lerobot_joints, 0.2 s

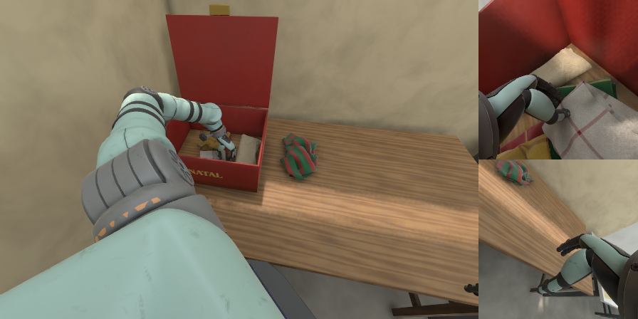R joints 41 65 -52 123 65 -69 59, 427 -185 984, 0 -1 -100, 88 48 0, 71, tips 12 -3 105, 17 81 106, 3 81 105. L joints 19 80 -55 65 146 -62 -58, 302 553 837, -33 4 -94, -69 68 26, 16, tips 13 -25 104, 17 -54 105, 4 -53 105. Torso joints 347. Base. Head 54 49. Camera 55 65 1474, 36 54 -77, 81 -58 -3
{"right_j1.pos": 41.1, "right_j2.pos": 64.7, "right_j3.pos": -51.7, "right_j4.pos": 122.8, "right_j5.pos": 65.4, "right_j6.pos": -68.8, "right_j7.pos": 58.7, "right_grip.pos": 88, "right_thumb_x.pos": 12.3, "right_thumb_y.pos": -2.6, "right_thumb_z.pos": 104.7, "right_index_x.pos": 17.4, "right_index_y.pos": 81.0, "right_index_z.pos": 105.8, "right_middle_x.pos": 3.3, "right_middle_y.pos": 80.9, "right_middle_z.pos": 105.2, "left_j1.pos": 18.7, "left_j2.pos": 80.2, "left_j3.pos": -54.9, "left_j4.pos": 65.3, "left_j5.pos": 146.2, "left_j6.pos": -61.8, "left_j7.pos": -58.3, "left_grip.pos": 20, "left_thumb_x.pos": 12.6, "left_thumb_y.pos": -24.5, "left_thumb_z.pos": 104.1, "left_index_x.pos": 17.3, "left_index_y.pos": -53.5, "left_index_z.pos": 104.9, "left_middle_x.pos": 3.9, "left_middle_y.pos": -52.6, "left_middle_z.pos": 105.0, "t1.pos": 347.2, "forward.pos": 0.0, "left.pos": 0.0, "turn_left.pos": 0.0, "pan.pos": 54.5, "tilt.pos": 48.7}

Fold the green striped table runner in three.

{"right_j1.pos": 41.1, "right_j2.pos": 64.7, "right_j3.pos": -51.7, "right_j4.pos": 122.8, "right_j5.pos": 65.4, "right_j6.pos": -68.8, "right_j7.pos": 58.7, "right_grip.pos": 88, "right_thumb_x.pos": 12.4, "right_thumb_y.pos": -2.7, "right_thumb_z.pos": 104.7, "right_index_x.pos": 17.3, "right_index_y.pos": 80.9, "right_index_z.pos": 105.9, "right_middle_x.pos": 3.3, "right_middle_y.pos": 80.7, "right_middle_z.pos": 105.9, "left_j1.pos": 17.2, "left_j2.pos": 79.8, "left_j3.pos": -53.0, "left_j4.pos": 64.4, "left_j5.pos": 149.0, "left_j6.pos": -62.0, "left_j7.pos": -60.9, "left_grip.pos": 29, "left_thumb_x.pos": 12.6, "left_thumb_y.pos": -20.9, "left_thumb_z.pos": 104.0, "left_index_x.pos": 17.7, "left_index_y.pos": -57.5, "left_index_z.pos": 104.9, "left_middle_x.pos": 3.1, "left_middle_y.pos": -57.7, "left_middle_z.pos": 104.9, "t1.pos": 347.2, "forward.pos": 0.0, "left.pos": 0.1, "turn_left.pos": 0.0, "pan.pos": 54.3, "tilt.pos": 48.7}
